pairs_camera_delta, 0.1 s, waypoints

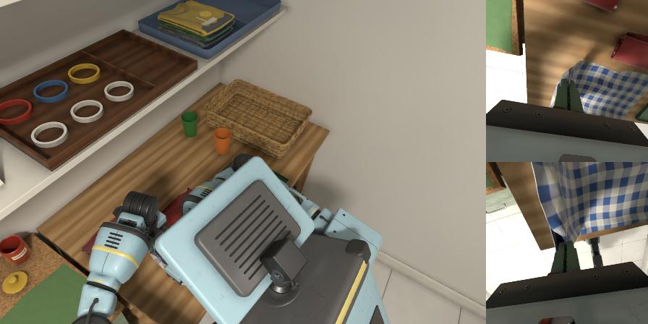R -154 325 941, -6 67 74, 57 -58 58, 3. L -276 253 998, -7 67 74, 56 -58 58, 2. Base. Camera 1867, 7 -67 -74

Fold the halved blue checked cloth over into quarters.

R: position x=+0 y=+1 z=+0 rotation rx=-0.1 ry=-0.6 rz=-0.1 grip=+2 | L: position x=+0 y=+1 z=+0 rotation rx=-0.1 ry=-0.4 rz=-0.5 grip=-2 | base forward=+0 left=-11 turn_left=+0.0
